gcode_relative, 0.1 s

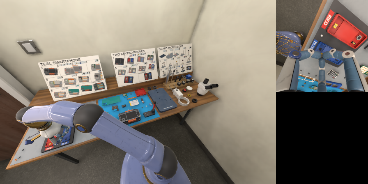R 385 501 45, 0 -1 -100, 100 1 0, 6, tips 0 -11 132, 9 6 132, -10 5 131. Base. Camera 18 125 648, 68 -23 -69, -32 -95 0

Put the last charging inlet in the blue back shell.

G91 G1 X-0.1 Y-0.5 Z-2.6 A0.0 B0.0 C0.0 S0.0
